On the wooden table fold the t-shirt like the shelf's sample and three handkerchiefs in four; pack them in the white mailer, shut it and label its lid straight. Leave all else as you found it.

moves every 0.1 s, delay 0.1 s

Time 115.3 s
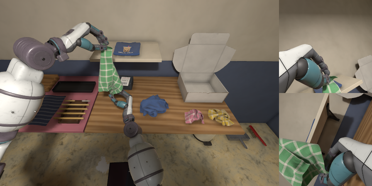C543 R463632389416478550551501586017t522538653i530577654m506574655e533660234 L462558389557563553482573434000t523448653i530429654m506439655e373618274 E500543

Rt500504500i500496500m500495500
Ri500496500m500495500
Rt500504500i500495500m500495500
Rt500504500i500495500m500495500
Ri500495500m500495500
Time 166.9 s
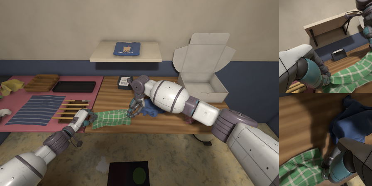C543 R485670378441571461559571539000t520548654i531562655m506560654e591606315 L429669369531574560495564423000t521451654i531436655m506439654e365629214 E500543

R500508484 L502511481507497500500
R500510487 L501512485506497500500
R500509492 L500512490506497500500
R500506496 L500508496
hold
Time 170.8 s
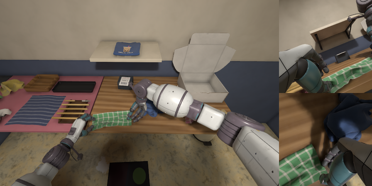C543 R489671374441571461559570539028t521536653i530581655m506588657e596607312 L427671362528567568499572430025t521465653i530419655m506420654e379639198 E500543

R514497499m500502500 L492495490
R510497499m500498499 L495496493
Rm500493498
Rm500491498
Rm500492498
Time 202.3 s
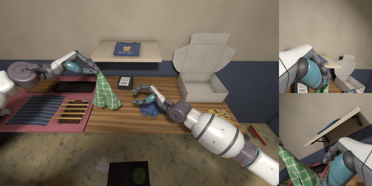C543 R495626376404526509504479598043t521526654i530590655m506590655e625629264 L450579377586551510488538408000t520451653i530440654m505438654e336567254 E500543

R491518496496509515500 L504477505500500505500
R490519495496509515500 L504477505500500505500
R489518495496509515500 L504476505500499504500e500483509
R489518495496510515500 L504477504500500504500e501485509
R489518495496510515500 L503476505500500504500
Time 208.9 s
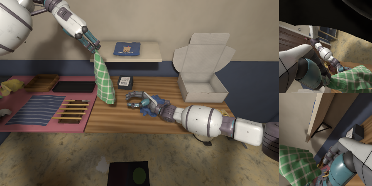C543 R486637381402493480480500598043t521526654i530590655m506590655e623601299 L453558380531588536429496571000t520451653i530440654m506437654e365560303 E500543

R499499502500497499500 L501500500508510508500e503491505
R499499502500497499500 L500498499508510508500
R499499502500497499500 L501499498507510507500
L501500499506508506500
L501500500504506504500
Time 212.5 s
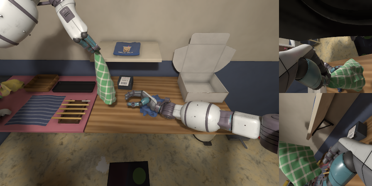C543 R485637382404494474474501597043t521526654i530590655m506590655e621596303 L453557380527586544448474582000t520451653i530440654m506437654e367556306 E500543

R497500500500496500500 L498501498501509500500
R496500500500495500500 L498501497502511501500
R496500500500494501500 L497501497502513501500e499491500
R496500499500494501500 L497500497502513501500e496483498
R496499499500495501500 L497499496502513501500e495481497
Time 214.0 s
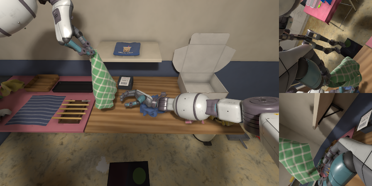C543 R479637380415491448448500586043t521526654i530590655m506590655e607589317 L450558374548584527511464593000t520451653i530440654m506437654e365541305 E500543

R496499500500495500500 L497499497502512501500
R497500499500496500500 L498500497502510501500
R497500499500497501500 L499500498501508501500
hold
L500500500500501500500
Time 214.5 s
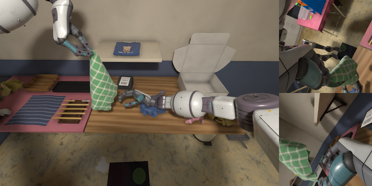C543 R478637379418490443443500582043t521526654i530590655m506590655e603588319 L449557372550584522526462589000t520451653i530440654m506437654e365538305 E500543

hold
hold
hold
hold
hold
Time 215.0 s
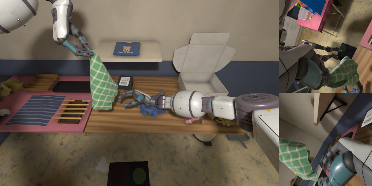C543 R478637379418490443443500582043t521526654i530590655m506590655e603588319 L449557372550584522526461589000t520451653i530440654m506437654e365538305 E500543

hold
hold
hold
hold
hold
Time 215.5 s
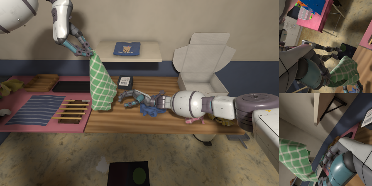C543 R478637379418490443443500582043t521526654i530590655m506590655e603588319 L449557372550584522526461589000t520451653i530440654m506437654e365538305 E500543

hold
hold
hold
hold
hold
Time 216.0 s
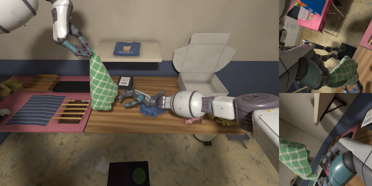C543 R478637379418490443443500582043t521526654i530590655m506590655e603588319 L449557372550584522526461589000t520451653i530440654m506437654e365538305 E500543

hold
hold
hold
hold
hold
hold
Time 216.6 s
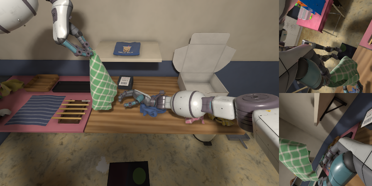C543 R478637379418490443443500582043t521526654i530590655m506590655e603588319 L449557372550584522526461589000t520451653i530440654m506437654e365538305 E500543

hold
hold
hold
hold
hold
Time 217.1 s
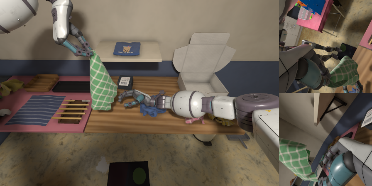C543 R478637379418490443443500582043t521526654i530590655m506590655e603588319 L449557372550584522526461589000t520451653i530440654m506437654e365538305 E500543

hold
hold
R495499497500498500500t500503500i500498500m500498500
R490499494500496500500t500504500i500495500m500495500
R484498491500494500500t501505499i500497499m500498499 L499500500
R481498489500492500500t500502500i500499500m500499500
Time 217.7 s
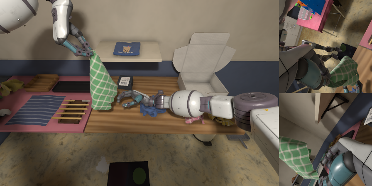C543 R475636377421490439439500579037t521530653i530587655m506587655e600588320 L449557372550584522526461589000t520451653i530440654m506437654e365538305 E500543

R478498487500492500500t500501500i500499500m500499500
R479499486500493499500t500505499i500496500m500497500
R480498484500495500500t500501500i500499500m500499500
R482497484500498500500t500499500i500499500m500499500
R485498486i500501500
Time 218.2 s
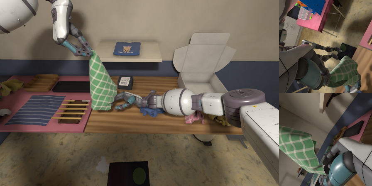C543 R464635369428490431431500572033t522532653i530585654m506585654e594587323 L449557372550584522526461589000t520451653i530440654m506437654e365538305 E500543

R490498490
R495499495
hold
hold
hold
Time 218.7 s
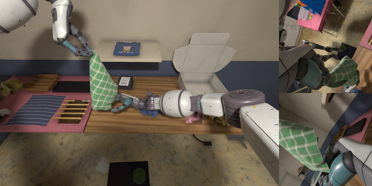C543 R461635366428490431431500572034t521530653i530585654m506585654e594587323 L449557372550584522526461589000t520451653i530440654m506437654e365538305 E500543

hold
hold
Rt500501500
Rt500504500i500497500m500496500
Rt500505500i500496500m500495500
Rt500505500i500496500m500495500
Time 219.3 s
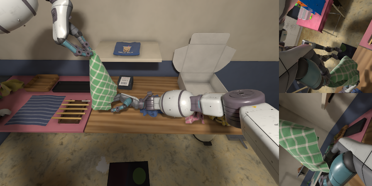C543 R461635366428490431431500572029t521533653i530583654m506582654e594587323 L449557372550584522526461589000t520451653i530440654m506437654e365538305 E500543

Rt500504500i500496500m500495500
Rt500504500i500496500m500495500
Rt500504500i500496500m500495500
Rt500504500i500496500m500495500
Rt500504500i500496500m500495500
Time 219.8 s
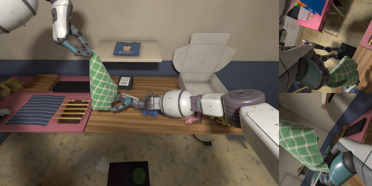C543 R461635366428490431431500572016t522539653i530577654m506575655e594587323 L449557372550584522526461589000t520451653i530440654m506437654e365538305 E500543

Rt500504500i500496500m500495500
Rt500504500i500495500m500495500
Rt500504500i500495500m500495500
Rt500504500i500495500m500495500
Rt499504500i500495500m500496500
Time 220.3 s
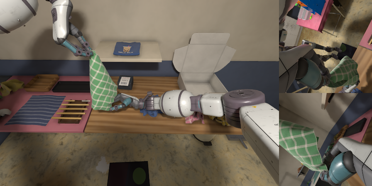C543 R461635366428490431431500572003t522545653i530570655m506567655e594587323 L449557372550584522526461589000t520451653i530440654m506437654e365538305 E500543

Rt499504500i500495500m500495500
Rt500505500i500495500m500495500
Rt500505500i500495500
Rt500506499i500494499
Rt500508499m500498499
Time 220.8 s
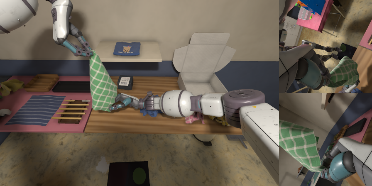C543 R461635366428490431431500572000t521548654i530566656m506562655e594587323 L449557372550584522526461589000t520451653i530440654m506437654e365538305 E500543

Rt501508498i500494498m500497499
Rt501513496i499491497m500495498
Rt502518493i499487495m501493496
Rm501494497
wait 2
Rt502518494
hold
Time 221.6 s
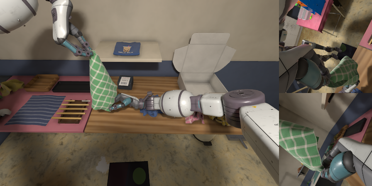C543 R461635366428490431431500572000t521549654i530565655m506561655e594587323 L449557372550584522526461589000t520451653i530440654m506437654e365538305 E500543

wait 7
R502499500502502499500 L499502500499497499500
R504497500505503497500 L497504499497493499500
R507495500508505494500 L495507499495489498500e493502493
R509494501509507493500 L495507499494486497500
R510494501510508493500 L494509499493484497500
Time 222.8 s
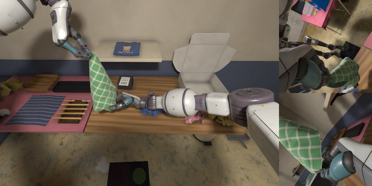C543 R464634366423502436436497577000t521549654i530565655m506561655e601583322 L447560372549584524511466594000t520451653i530440654m506437654e363539302 E500543

R510494500511508493500 L493510498493484497500
R510493500511508492500 L493510499493484497500
R509493500511508492500 L494509499493484496500
R509493500511508493500 L493508499493484496500e490504488
R509494500511508493500 L493509499493485497500e490504488
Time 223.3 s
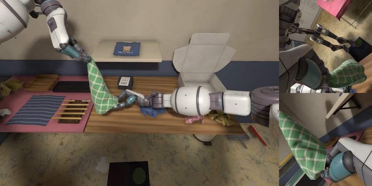C543 R468632367416524451447489584000t521549654i530565655m506561655e614579317 L444565372546584527481479596000t520451653i530440654m506437654e358543297 E500543

R509494501511508493500 L493509499493484497500e490504488
R509495500510508492500 L494510499493484497500e489507487
R509493500510508493500 L494508499493484497500e489505486
R508493499511508493500 L493509499493484496500
R508495498511508493500 L493510499493484496500
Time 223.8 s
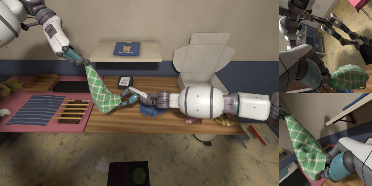C543 R473629368415543470458479588000t521549654i530565655m506561655e624579310 L440570372542586529453493588000t520451653i530440654m506437654e352546290 E500543

R507495499511507492500 L493510499493484497500
R508495499510508492500 L494509499493484497500
R507494499510508493500 L493510499493484497500
R508495498510508493500 L493511499493485497500
R507493499510507493500 L493512498493485496500e489502482
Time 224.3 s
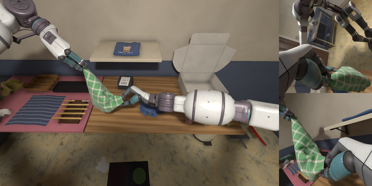C543 R477627368419558492467467589000t521549654i530565655m506561655e631584302 L436575371538588530430506571000t520451653i530440654m506437654e347549283 E500543

R507493499507506492500 L494513498492485496500
R506494499504504491500 L493513499491485496500
R505494499501503490500 L493514500491486496500
R505494500500503489500 L492515500490486496500
R506492500500503489500 L492515499490486496500
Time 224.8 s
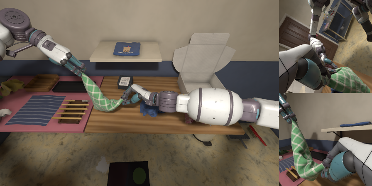C543 R481624369430571502469466589000t521549654i530565655m506561655e633576304 L433582371536590525415521548000t520451653i530440654m506437654e343551275 E500543

R506493499500503489500 L492516498490486496500
R506493498500503489500 L492517498490486496500
R505493498500503489500 L492517498490486496500
R505493499500503489500 L492517498490486496500
R505493499499502489500 L492517498490487496500e494500486
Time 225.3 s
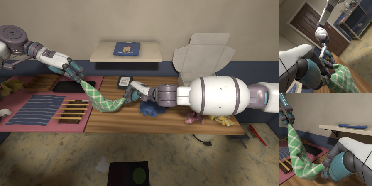C543 R485621368445583506468472591000t520549654i530565655m506561655e632561309 L429591369537591517408534520000t520451653i530440654m506437654e340554268 E500543

R505492499499502489500 L492517499490487496500
R505492499500503489500 L492516499490486496500
R505494498500503489500 L493518498490486496500
R504493499500503489500 L492517498490486496500
R505492499500503489500 L492516498490486496500
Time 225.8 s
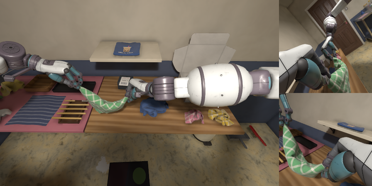C543 R488618368462592508468478592000t520549654i530565655m506561655e628549314 L425600369541591509410541490000t520451653i530440654m506437654e337555262 E500543

R505494499500503489500 L492518498490486496500
R505493499500503489500e487476510 L492518498490486496500
R504493499500503489500e486475511 L492517499490486496500
R505493499499503489500 L492517499490486496500
R504494499499503489500 L492517499490486497500
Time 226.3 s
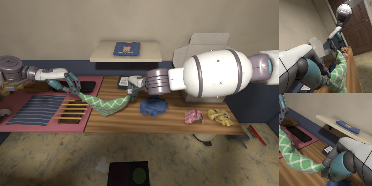C543 R492615367480598509470485594000t520549654i530565655m506561655e622538318 L421609367546589502419543459000t520451653i530440654m506437654e335555255 E500543

R504494499500502491500 L494513498492489497500
R502497499500502494500 L496510498494492498500
R502499500500501496500 L497506499
L499501500500498500500
hold
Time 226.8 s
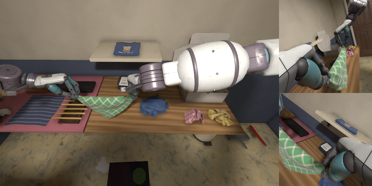C543 R493613366490599510471488595000t520549654i530565655m506561655e618533320 L419613366548588500426541446000t520451653i530440654m506437654e334555252 E500543

R500500500
hold
hold
hold
hold
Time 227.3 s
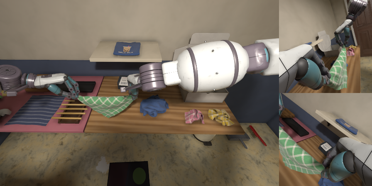C543 R493613366490599510471488595000t520549654i530565655m506561655e618533320 L419613366548588501427541446000t520451653i530440654m506437654e334555252 E500543

hold
hold
hold
hold
hold
R500504495 L500504495500500502500e499495498
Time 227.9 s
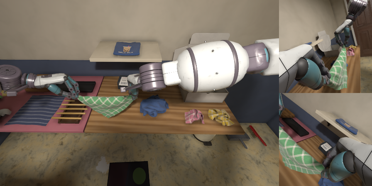C543 R493613366490599510471488595000t520549654i530565655m506561655e618533320 L419613366548588501426541446000t520451653i530440654m506437654e334555252 E500543

R499509489 L499509489499500504500
R499514481 L498514482499500506500
R499518477500500501500e500512500 L498518476499500508500
R499520474 L497519474500500509500
R499521474501500500500 L498519474500500507500
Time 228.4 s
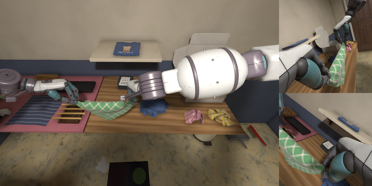C543 R493620359490599510471487595000t520549654i530565655m506561655e618539320 L418620359539592500423533445000t520451653i530440654m506437654e332552246 E500543

R500523475503501500500 L499522475500500504500
R500524476504501500500e496522503 L500523477
R500525481505500500500e495523502 L499524482
R499527487506500500500e494525502 L499527488499501500500
R499528497507501500500e493526502 L500528499
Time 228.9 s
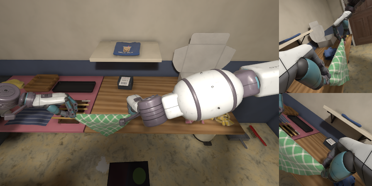C543 R493632347489598516472481594000t520549654i530565655m506561655e616551321 L417632347534594500421529445000t520451653i530440654m506437654e331552240 E500543

R500530506506501500500e493525501 L501529508
R500527516505500500500e495519500 L500526518
R500523523504500500500e496513500 L500523523
R500521525503500500500e496511501 L500521525
R500521525502500500500e496511501 L500521526
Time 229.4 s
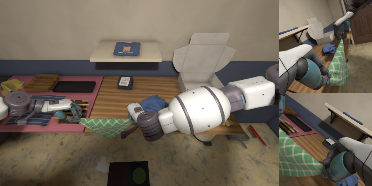C543 R492646354490596526473473592000t520549654i530565655m506561655e613560322 L417646354535594499421529446000t520451653i530440654m506437654e334560250 E500543

R500521525502500500500e495511501 L500520527
R501520526503501500500e495511501 L500520527
R501520526503501500500e494512501 L499521526
R500521525503500500500e494512501 L499521526
R499519526503500500500e493511501 L500518527
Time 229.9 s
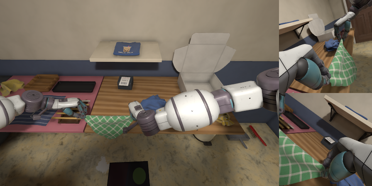C543 R492656367490595530473469591000t520549654i530565655m506561655e610566323 L417657367535594499421528446000t520451653i530440654m506437654e340568263 E500543

R500519526503500501500e493511501 L500519527
R500519527503500501500e493511501 L500519527
R500519527503500500500e491512501 L500519527
R500518527503500500500e491512502 L500518527
R501518525503501500500e491512501 L500518526
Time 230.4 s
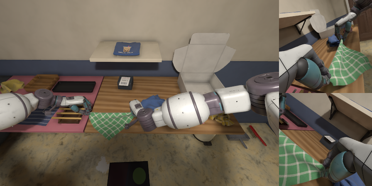C543 R492666382490593534473464590000t520549654i530565655m506561655e605572324 L417666382535594499421529446000t520451653i530440654m506437654e348576276 E500543

R500516520e492511501 L500516521e515519515
R499508516502500501500e494506501 L500509517
R500506507e497504500 L499507507
Re499503499
hold
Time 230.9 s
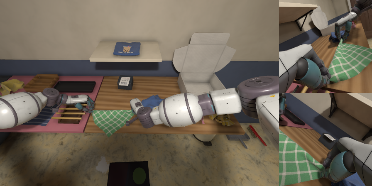C543 R492672390490593537474462589000t520549654i530565655m506561655e603575324 L417672390534594499421528446000t520451653i530440654m506437654e353582281 E500543

hold
hold
R500500501 L500500501
hold
R500500501 L500499501
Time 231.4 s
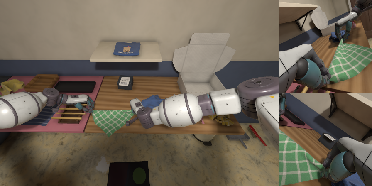C543 R492672390490592537474462589000t520549654i530565655m506561655e603575324 L417672390534594499421528446000t520451653i530440654m506437654e353582281 E500543

R500499501 L500499501
hold
hold
hold
L501500500t503487495i499507497m500503498
L501499500t502497498i500493501m500495499
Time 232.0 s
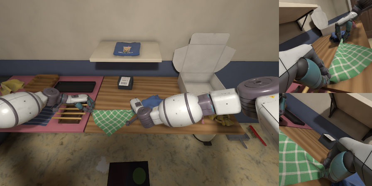C543 R492672391490592537474462589000t520549654i530565655m506561655e603575324 L417672391534594499421528446000t520451653i530440654m506437654e354582281 E500543

L501498500t502509500i500486501m500486500
L500497500t502512500i501482502m500485500
L500497500t502512501i500485500m500487501
L500496500i500491499m500494500
L500494500
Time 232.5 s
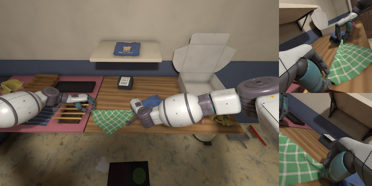C543 R492672391490592537474462589000t520549654i530565655m506561655e603575324 L417671391534594499421528446021t521463653i530423655m506421654e353581281 E500543

L499492500
L500490500
L500490500
L501493500
hold
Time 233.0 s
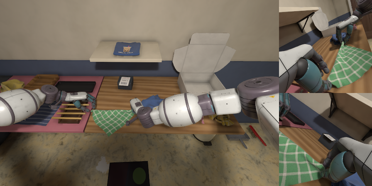C543 R492672391490592537474462589000t520549654i530565655m506561655e603575324 L417666391534594499421528446022t522464654i530421654m506420654e352579280 E500543

hold
hold
L500493492503498499500t500503499i500496500m500497500
R500500500 L501486482507497498500t500506499i500493500m500494500
L502480469511496497500t500510500i500490500m500491500
L504478461513495496500t500511500i500489500m500489500e472488449
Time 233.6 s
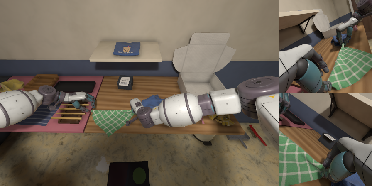C543 R492672390490592537474462589000t520549654i530565655m506561655e603575324 L418663386535593506423533446030t521467653i530417654m506416654e345577269 E500543

L505482460513495494500t500512500i500489500m500489500e476491450
L506488463511496492500t500512500i500489500m500488500e483496456
L506496470509498492500i500492500
L504498479506499494500
L504502484504499495500e497510480
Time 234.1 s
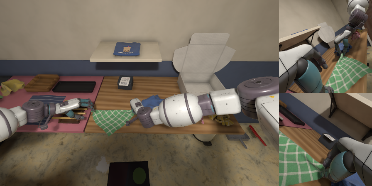C543 R492672391490592537474462589000t520549654i530565655m506561655e603575324 L421656369543586527431551449062t521483653i530401654m506400654e337575249 E500543

L504501486503499495500e499515480
L503502486503500496500e501519478
L503500486504500496500e502519478
L503502485504499496500e502519477
L504503484504499495500e503521475
